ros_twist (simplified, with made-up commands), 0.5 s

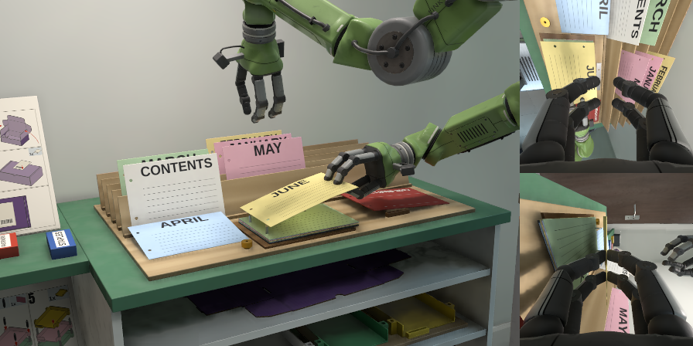R 392 144 912, -1 98 -19, -1 19 98, 0, tips 18 -4 145, 18 6 146, -18 5 145, -18 -5 145. L 439 287 1066, 33 -13 -94, 95 5 32, 18, tips 18 17 147, 18 -17 147, -18 -17 146, -18 17 147. Base. Camera -649 799 1257, 88 -41 -25, -43 -90 -3

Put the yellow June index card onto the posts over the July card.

right_twist: {linear: {x: 0.002, y: 0.001, z: -0.023}, angular: {x: 0.00, y: 0.00, z: 0.00}}
right_gripper: {position: 0.000}
right_thumb: {thumb_x: 0.000, thumb_y: 0.000, thumb_z: 0.000}
right_index: {index_x: 0.000, index_y: 0.000, index_z: 0.000}
right_middle: {middle_x: 0.000, middle_y: 0.000, middle_z: 0.000}
right_ring: {ring_x: 0.000, ring_y: 0.000, ring_z: 0.000}
left_twist: {linear: {x: 0.000, y: 0.000, z: 0.000}, angular: {x: 0.00, y: 0.00, z: 0.00}}
left_gripper: {position: 0.018}
left_thumb: {thumb_x: 0.000, thumb_y: 0.000, thumb_z: 0.000}
left_index: {index_x: 0.000, index_y: 0.000, index_z: 0.000}
left_middle: {middle_x: 0.000, middle_y: 0.000, middle_z: 0.000}
left_ring: {ring_x: 0.000, ring_y: 0.000, ring_z: 0.000}
cmd_vel: {linear: {x: 0.000, y: 0.000}, angular: {z: 0.000}}
